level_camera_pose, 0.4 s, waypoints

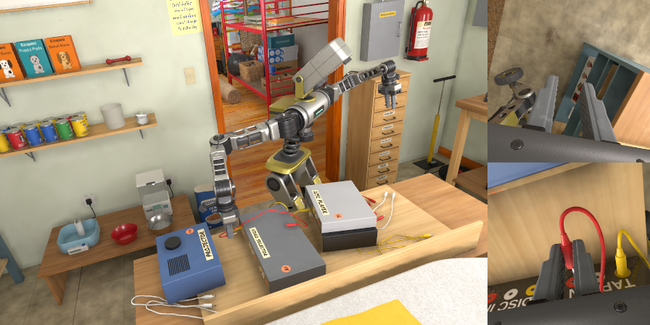R -137 822 984, 0 100 0, -26 0 96, 11. L 728 624 1683, 16 98 -6, 44 -12 -89, 24. Base. Camera 897, -5 47 88, 99 10 0
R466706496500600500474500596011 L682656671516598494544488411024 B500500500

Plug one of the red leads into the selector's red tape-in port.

R472706492500600500469500595000 L682656670516598494543488411024 B500500473
